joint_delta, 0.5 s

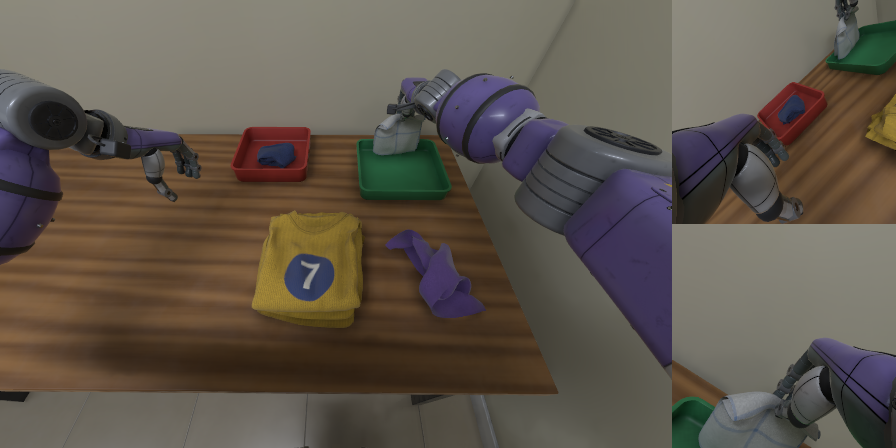R joints 103 17 -81 36 37 -26 47, 825 -176 145, 44 0 -90, 90 0 44, 0, tips 12 38 124, 22 53 126, 3 52 126, -12 47 121. L joints 59 51 -16 108 55 -82 11, 539 293 164, 0 1 -100, -97 26 0, 50, tips 15 -15 124, 21 -79 125, 4 -79 126, -13 -79 122. Torso joints 412. Base. Head 0 52. Camera 168 0 506, 62 0 -78, 0 -100 0

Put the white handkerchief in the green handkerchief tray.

R474546483594407479612500t510543473i497473485m502485492r501496498 L499500500500500500500501t500500500i500500500m500500500r500499500 B500500500 E500500
